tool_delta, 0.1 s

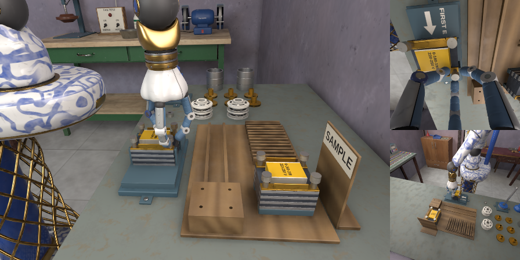R -64 262 472, 0 100 1, 78 1 -63, 24, tips 0 -20 147, 17 10 147, -18 10 146. Base. Camera 355, -2 47 88, 100 3 0

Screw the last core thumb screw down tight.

R500500500501500441499t500500500i500500500m500500501 B500500500
